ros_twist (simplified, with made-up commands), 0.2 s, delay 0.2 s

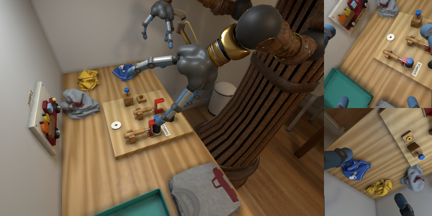R 570 -209 341, 28 4 -96, 87 41 27, 119, tips 0 -75 179, 146 0 158, 0 64 179, -146 0 158. L 605 326 386, 62 -29 -73, -16 -96 24, 195, tips 0 110 179, 110 0 179, 0 -110 179, -110 0 179. Base. Camera 671 732 699, -12 -71 -69, -99 13 3

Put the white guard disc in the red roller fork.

right_twist: {linear: {x: -0.034, y: 0.045, z: 0.009}, angular: {x: -0.65, y: 0.15, z: 0.79}}
right_gripper: {position: 0.085}
right_thumb: {thumb_x: 0.000, thumb_y: 0.041, thumb_z: -0.005}
right_index: {index_x: 0.000, index_y: 0.000, index_z: 0.000}
right_middle: {middle_x: 0.000, middle_y: -0.039, middle_z: -0.015}
right_ring: {ring_x: 0.000, ring_y: 0.000, ring_z: 0.000}
left_twist: {linear: {x: -0.005, y: 0.004, z: 0.012}, angular: {x: 0.00, y: 0.00, z: 0.00}}
left_gripper: {position: 0.195}
left_thumb: {thumb_x: 0.000, thumb_y: 0.000, thumb_z: 0.000}
left_index: {index_x: 0.000, index_y: 0.000, index_z: 0.000}
left_middle: {middle_x: 0.000, middle_y: 0.000, middle_z: 0.000}
left_ring: {ring_x: 0.000, ring_y: 0.000, ring_z: 0.000}
cmd_vel: {linear: {x: 0.000, y: 0.000}, angular: {z: 0.00}}
